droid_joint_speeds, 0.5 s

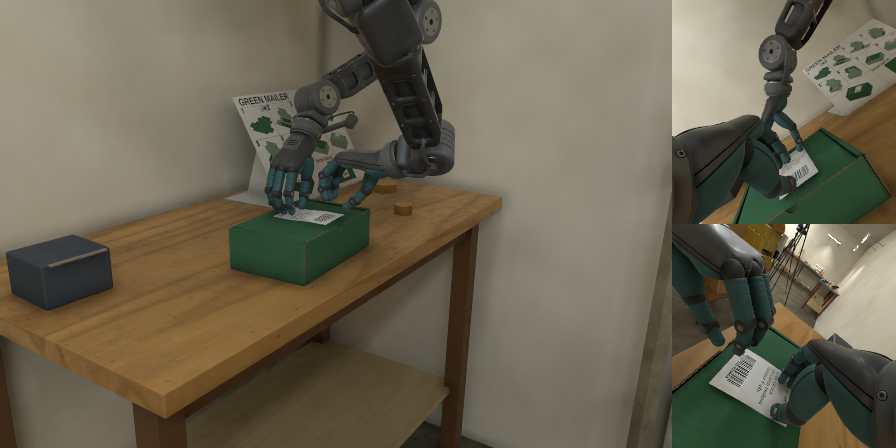R joints -10 33 -72 103 17 -33 -25, 67 13 95, 0 2 -100, 2 100 2, 31, tips 15 24 124, 21 69 125, 4 71 126, -12 69 122. L joints -48 11 -58 71 55 72 -49, -34 16 123, 49 -4 -87, -87 7 -49, 20, tips 15 -29 125, 21 -64 125, 4 -63 125, -13 -63 122. Torso joints 736. Base. Camera -548 1004 419, 45 -84 -30, -88 -47 1

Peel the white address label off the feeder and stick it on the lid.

[-0.06, 0.04, 0.02, 0.14, -0.07, -0.08, 0.04, 0.68, 0.000, 0.000, 0.000, 0.000, 0.000, 0.000, 0.000, -0.003, 0.000, 0.000, 0.000, 0.000, -0.12, 0.51, 0.00, 0.27, 0.02, -0.02, 0.15, 0.81, 0.000, 0.000, 0.000, 0.000, 0.000, 0.000, 0.000, 0.000, 0.000, 0.000, 0.000, 0.000, 0.001, 0.000, 0.000, 0.000]
